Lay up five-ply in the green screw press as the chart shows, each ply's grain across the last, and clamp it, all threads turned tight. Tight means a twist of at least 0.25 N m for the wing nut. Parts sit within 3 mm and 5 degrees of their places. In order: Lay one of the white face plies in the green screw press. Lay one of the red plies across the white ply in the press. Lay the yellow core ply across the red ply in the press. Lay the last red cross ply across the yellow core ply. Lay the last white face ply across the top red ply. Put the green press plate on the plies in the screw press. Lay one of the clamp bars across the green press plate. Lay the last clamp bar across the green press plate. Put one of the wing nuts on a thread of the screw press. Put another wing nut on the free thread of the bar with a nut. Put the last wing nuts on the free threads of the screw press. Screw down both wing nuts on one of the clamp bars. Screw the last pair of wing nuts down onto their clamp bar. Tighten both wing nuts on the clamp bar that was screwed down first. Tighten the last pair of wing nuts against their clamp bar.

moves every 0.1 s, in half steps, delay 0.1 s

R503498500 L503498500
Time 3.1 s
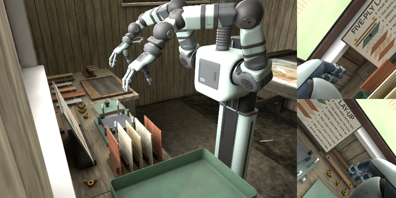C523 R461578556499600500412499452081t513490603i518589604m503590605r489590602e536509542 L490567441499600500588500548081t513510603i518411604m503411605r489410602e581512446

R503494500 L503494500
R503480500e497484500 L503480500e497484500
R502462501e497466500 L502462501e497466500
R503450502e499456502 L503450502e497456500
R504448501e500456500 L504448501e498456503
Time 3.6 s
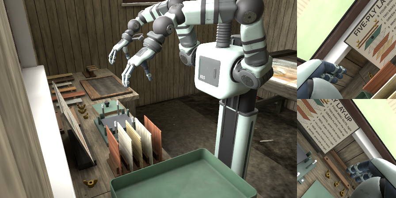C523 R461573556499600500412499452081t513490603i518589604m503590605r489590602e536505542 L490562441499600500588500548081t513510603i518411604m503411605r489410602e581508446

R503452500e500458500 L503452500e498458503
R501456498e497460500 L503456500e497460500
R502464501e494462498 L502464501e495462496
R502476501e490466497 L502476501e495466493
hold
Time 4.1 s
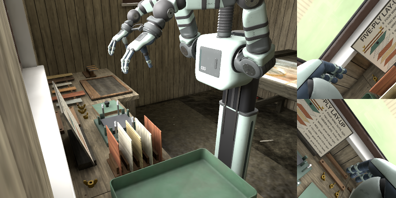C523 R461561556499600500412499452081t513490603i518589604m503590605r489590602e536492542 L490550441499600500588500548081t513510603i518411604m503411605r489410602e581495446

hold
L503500500
R503496500
hold
B499500497
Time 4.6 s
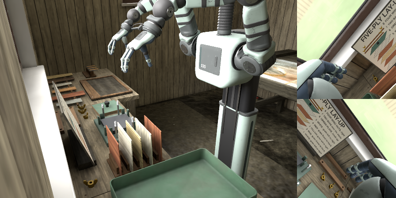C523 R461561556499600500412500452081t513490603i518589604m503590605r489590602e536491542 L490550441499600500588500548081t513510603i518411604m503411605r489410602e581495446

B495501486
B489503470
B483505454
B478506442
B475507434
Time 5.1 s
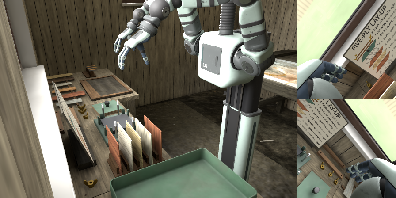C523 R471561574500600500407500464081t513490603i518589604m503590605r489590602e545491551 L487550457500600500593500537081t513510603i518411604m503411605r489410602e578494450

B474507431
B475507432
B477507437
B480506445
B485504459
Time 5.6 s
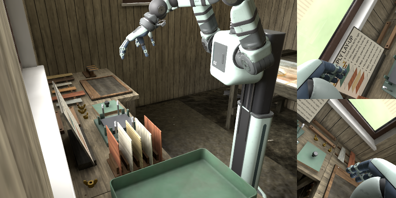C523 R497561604499600500401499485081t513490603i518589604m503590605r489590602e561491564 L486550486500600500599500515081t513510603i518411604m503411605r489410602e573495458

B491502475
hold
hold
hold
hold
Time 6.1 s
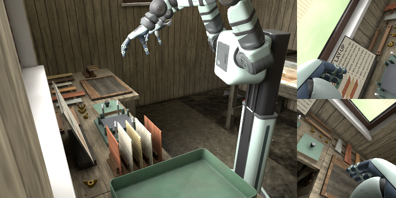C523 R504561610500600500400500491081t513490603i518589604m503590605r489590602e568491568 L486550493500600500600500509081t513510603i518411604m503411605r489410602e571495462

hold
hold
hold
hold
hold
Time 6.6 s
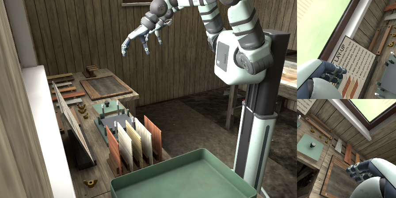C523 R505561610499600500400499491081t513490603i518589604m503590605r489590602e568491568 L486550494499600500600500509081t513510603i518411604m503411605r489410602e571494461

hold
Rr500497501
Ri501500500m501500500r500480500
Ri502500500r501451484
Rm502500500r502448462
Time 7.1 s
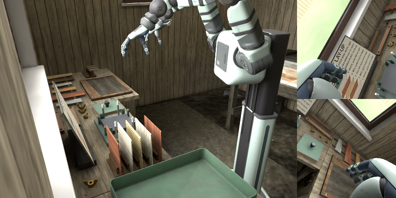C523 R505561610499600500400499491081t513490603i519589604m504590605r489568602e568491568 L486550493500600500600500509081t513510603i518411604m503411605r489410602e571494461

Rr502465456
Rr501489470
R503498500r501498488
Rr500500495
Rr500500496
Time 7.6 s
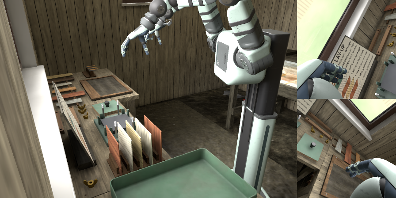C523 R505561610499600500400500491081t513489603i520589604m505590605r492533559e568491568 L486550493500600500600500509081t513510603i518411604m503411605r489410602e571494461

Lr500503501
Li501500500m501500500r500520500
L503498500i502500500r501549484
Lm502500500r502552463
Lr502536457
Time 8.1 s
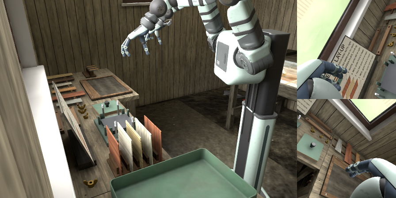C523 R505561610499600500400500491081t513489603i520589604m505590605r491534556e568491568 L486550493500600500600500509081t513510603i519411604m504411605r490455589e571494462

hold
hold
Lr500500495
L502502494t500498501i500505501m500502500r500499496
L499512482496496499500t500494501i500509501m500506500
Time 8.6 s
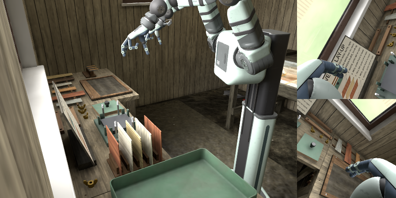C523 R505561610499600500400500491081t513489603i520589604m505590605r491534556e568491568 L486550493500600500600500509081t513510603i520412605m505411605r491467557e571494461

L496528463490492497500t500491501i500511501m500509500
L487552439482488496500t500489501i500511500m500511500
L483570415475484496500t500489500i500511500m500511500
L480580403472482493500t500489500i500511500m500511500
L479584397471480495500t500489500i500511500m500512500
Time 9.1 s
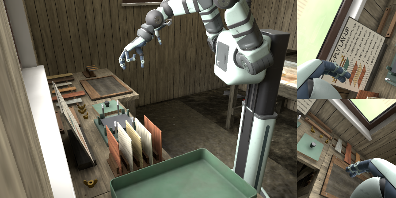C523 R505561610499600500400500491081t513489603i520589604m505590605r491534556e568491568 L482564475505599484598499521056t513496605i520429605m505426605r491466556e565498462

L479584397471480495500t500489500i500511500m500512500
L479584397471478495500t500489500i500511500m500512500
L479582397471478495500t500490500i500505500m500511500
L480584400471480495500t500491500i500505500m500505500
L483588415475484496500t500497500m500504500
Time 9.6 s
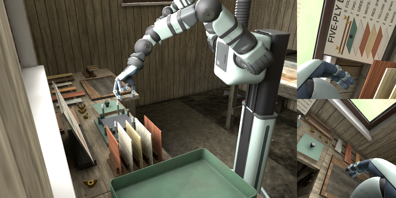C523 R505561610499600500400499491081t513489603i520589604m505590605r491534556e568491568 L477585450514592463592501538028t513482605i520442606m505441605r491466556e554508465

L486584438481488495500t500499500i500501500m500501500
L493570467t501491497i500506498m500506498r500500499
L500552490t500498500i501500500m500501500
L506526499
Li500497501
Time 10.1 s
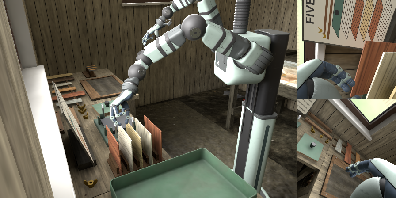C523 R505561610500600500400500491081t513489603i520589604m505590605r491534556e568491568 L474603438520587454589503545017t513475604i520446605m505446605r491466555e543523467

Lr500500501
hold
L500498500
hold
L502508501
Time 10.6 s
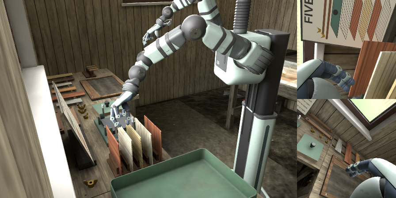C523 R505561610500600500400500491081t513489603i520589604m505590605r491534556e568491568 L474603438520587454589503545021t513478605i520444606m505444605r491466556e543524467

L503520502499500502500
L502530501
L500536500t500499500i500501500m500501500
L500532500t500495500i500505500m500504500e489528494
L502522501t500494500i500506500m500505500
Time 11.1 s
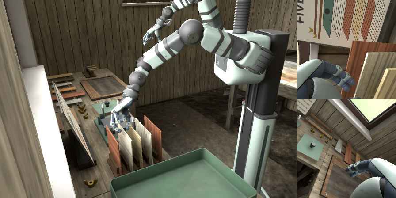C523 R505561610499600500400500491081t513489603i520589604m505590605r491534556e568491568 L473611439520586454589504545019t513476605i520445606m505445605r491466556e540529467

L503510500i500506500m500505500
Lt500495500i500506500m500505500
L503498500t500495500i500506500m500505500
Lt500495500i500506500m500505500
Lt500495500i500506500m500505500
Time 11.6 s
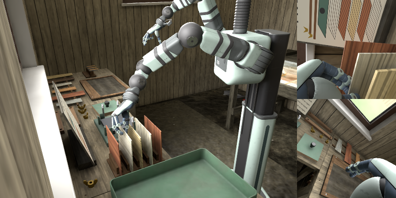C523 R505561610499600500400499491081t513489603i520589604m505590605r491534556e568491568 L474612439519587454589504545003t513469605i520454606m505453606r491466556e540530467

Lt500495500m500505500
Lt501489496i499506497m500504497r500500499
L506498499t503475487i496512494m499510493r500500497
Lt505464476i495518489m498516488
Lt506464476i495520489
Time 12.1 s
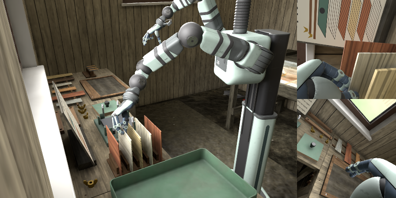C523 R505561610500600500400500491081t513489603i520589604m505590605r491534556e568491568 L474612439520587454589504545000t513465604i518456605m505456604r491466554e540530467

Lt506465477i496521489m498517489r500500498
Lt506466478m498517490r500500498
Lr500500498
Lr500500498
L503498500
L503490500i494520489r500499498
L503478500
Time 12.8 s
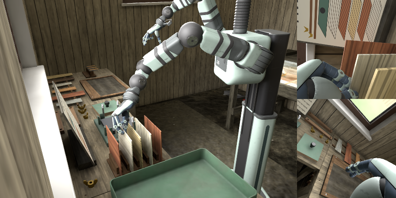C523 R505561610499600500400500491081t513489603i520589604m505590605r491534556e568491568 L474612439519587454589504545000t513465604i520456606m505456605r491466550e540529467

L504454501
L506432502r500499498
L506404502
L506384502
L505374504503498502500
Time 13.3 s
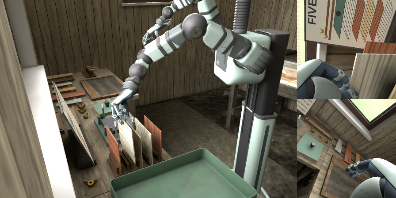C523 R505561610499600500400500491081t513489603i520589604m505590605r491534556e568491568 L474595439519587454589504544000t513465604i521456606m505456605r491465548e546517467

L502378507505496504500
L500394516508492509500
L497414526516486515500
L493438538525478523500
L490460548530472529500
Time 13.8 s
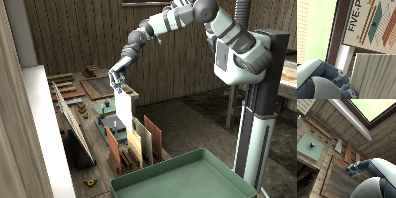C523 R505561610499600500400500491081t513489603i520589604m505590605r491534556e568491568 L474568444515592464585507552000t513465604i521456606m505456605r491464547e553507469

L488478557536466536500
L486490563540464539500
L488498564543462539500
L489502563543462539500
L493510561544462538500
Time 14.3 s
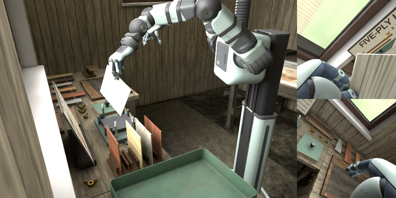C523 R505561610500600500400500491081t513489603i520589604m505590605r491534556e568491568 L469564459491600495564509576000t513465604i521456606m505456605r491464547e554506468

L497518559546462536500
L501530557546460532500
L505540555548458530500
L510550551549460528500
L513556548552460528500e480538467
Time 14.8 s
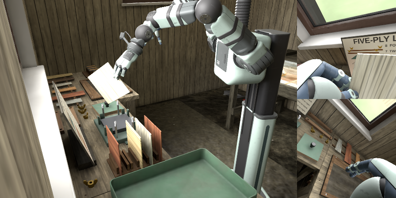C523 R505561610499600500400499491081t513489603i520589604m505590605r491534556e568491568 L467570476457587525532489594000t513465604i521456606m505456605r491464547e553509462

L514560550553460524500e477544471
L514562550553460524500
L514562550553458524500
L513564548554458519500
L513566548553460517500
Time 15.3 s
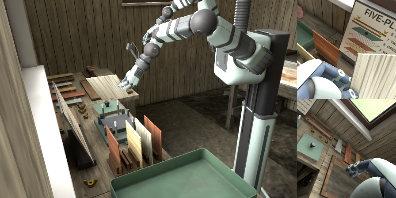C523 R505561610499600500400499491081t513489603i520589604m505590605r491534556e568491568 L469585489428558539506449586000t513465604i521456606m505456605r491464547e548519456

L511566547554460515500
L511568547557460512500
L511570544557460509500
L509570543558460507500
L508568545558462507500
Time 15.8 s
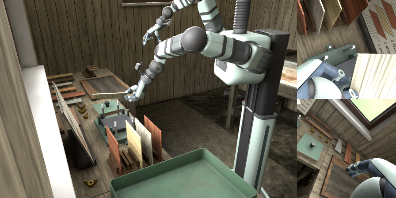C523 R505561610499600500400500491081t513489603i520589604m505590605r491534556e568491568 L471604503408527528487411544000t513465604i521456606m505456605r491464547e540538456

L508566545555464508500
L509562540551466507500
L508548532540472504500
L507530521528482504500
L505514509513492503500
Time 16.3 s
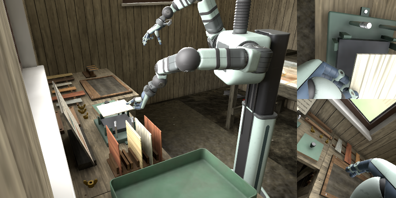C523 R505561610500600500400500491081t513489603i520589604m505590605r491534556e568491568 L471619512401514509486401499000t513465604i521456606m505456605r491464547e537552458

hold
hold
L505512494501504493500
L509526489501506488500
L507536488503504490500i494521488r500499499
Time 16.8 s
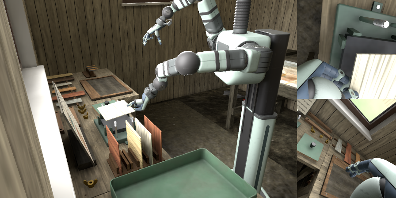C523 R505561611499600500400499491081t513489603i520589604m505590605r491534556e568491568 L472623513402516508483402493000t513465604i521456606m505456605r491464547e537555457

L506540492502502494500t504473485i495516492m499513493
L505538497501502496500t501490496i498506498m500505498r500499500
L504532498t500501500i501500500m501500500r500501501
L501520498499502492500i500499500m501499500
L500508500498502486500
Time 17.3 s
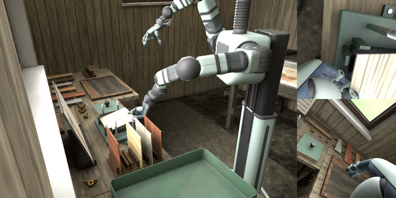C523 R505561610500600500400500491081t513489603i520589604m505590605r491534556e568491568 L473633511403521510478403492000t513467604i521455606m506455605r491464547e537559456

L499500502498502483500t500500499i500499499m500499499
L500500500498502483500t500502499i500497499m500497499
L498498499498500483500t500506500i500492500m500493500r500501502
L498498499500500484500t500507500i499492500m500493500r500501504
L500498500499502489500t500504501i499496500m500496501r500502505
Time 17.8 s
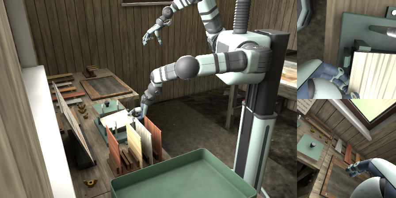C523 R505561610499600500400500491081t513489603i520589604m505590605r491534556e568491568 L472634512407536511463407494009t513471604i521450605m506450605r491465548e536558459

L501500498499502492500r500501505
L503500500m500501500r500500504
Li500498501
Li501498501
Lr500500501
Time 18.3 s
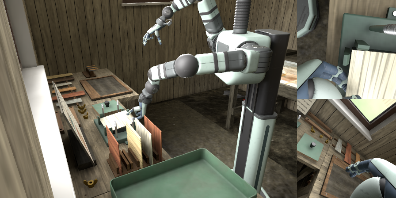C523 R505561610499600500400499491081t513489603i520589604m505590605r491534556e568491568 L472634512410541512458409494013t513474605i520448605m506448605r491466555e536557460

hold
L507498501
L515500504i500498500
L523502510
L530502514t499501500i500498500m500499500
L533486510494506501500t499504500i500496500m500496500
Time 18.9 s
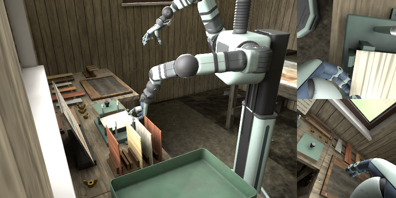C523 R505561610500600500400500491081t513489603i520589604m505590605r491534556e568491568 L475634513410541512458409494013t513474605i520447605m506448605r491466555e536557460

L528462504486516502500
L514432488472532503500t500503500
L502412471460544502500
L498406460453550501500
L499414456451554497500e518428494
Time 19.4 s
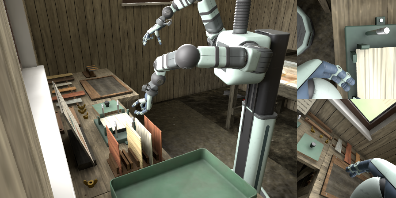C523 R505561610499600500400500491081t513489603i520589604m505590605r491534556e568491568 L480620511414544525462411526021t512477605i520444605m506444605r491466555e538541460

L501426450454554494500
L503438444455554492500
L507452439455554490500
L508460438454554487500
L508464438454552484500
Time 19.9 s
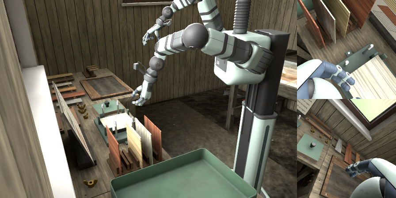C523 R505561610499600500400500491081t513489603i520589604m505590605r491534556e568491568 L481604497434564541483435574021t512477605i520443605m506444605r491466555e544526455

L510464436454552484500
L508464438454554484500
L510466439454554484500e526454505
L511468440454554484500
L515472446456554481500
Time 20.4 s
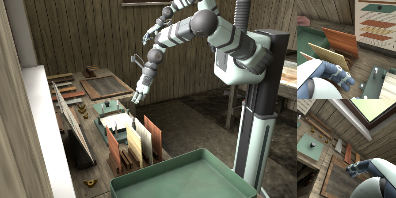C523 R505561610499600500400500491081t513489603i520589604m505590605r491534556e568491568 L484596482462585535515468594021t512477605i520443605m506444605r491466555e550517455

L517480452457552477500
L518486455457550474500
L521492461457550471500
L524496466459548468500
L528502468459548465500
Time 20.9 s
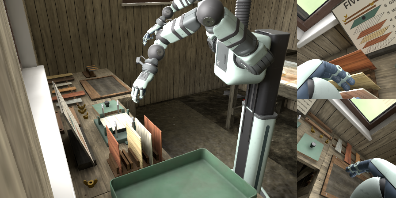C523 R505561610500600500400500491081t513489603i520589604m505590605r491534556e568491568 L489592468493599508555497584021t512477605i520443605m506444605r491466555e554510458

L528504471459548465500
L530506472459546465500
L529510470459544468500
L530526465467534474500
L530542462479524481500
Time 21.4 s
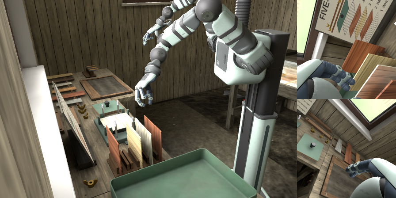C523 R505561610499600500400500491081t513489603i520589604m505590605r491534556e568491568 L497594458521591464586500550021t512477605i520443605m506444605r491466555e554508466

L523546467490512490500
L515540474
L510524485
hold
hold
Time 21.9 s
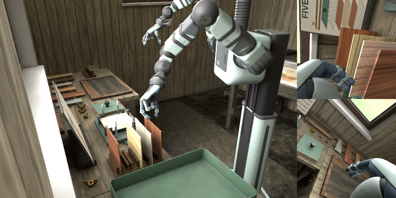C523 R505561610500600500400500491081t513489603i520589604m505590605r491534556e568491568 L502603451524587456590498544021t512477605i520443605m506444605r491466555e551511464

hold
hold
L500510500
L496524502499500502500
L496534502
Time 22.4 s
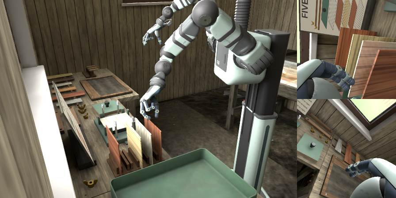C523 R505561610499600500400499491081t513489603i520589604m505590605r491534556e568491568 L501605451523587456590498544021t512477605i520443605m506444605r491466555e550513464

L499536502t500497500i500502500m500502500
L500528500t500494500i500505500m500505500
L503518500i500505500e489518494
Lt500495500i500505500m500505500
L504502498t500495500i500505500m500505500
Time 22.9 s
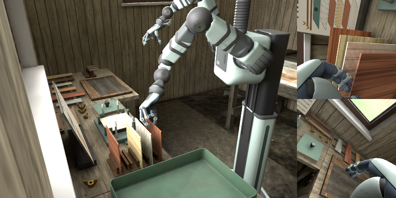C523 R505561610499600500400500491081t513489603i520589604m505590605r491534556e568491568 L500612452523587456590498544012t513472605i520448605m506448605r491466555e546518464

L503500500t500495500i500505500m500505500
Lt500495500i500506500m500505500
Lt500495500i500506500m500505500
Lt500495500i500506500m500505500
Lt502484493i498507496m499507496r500500499
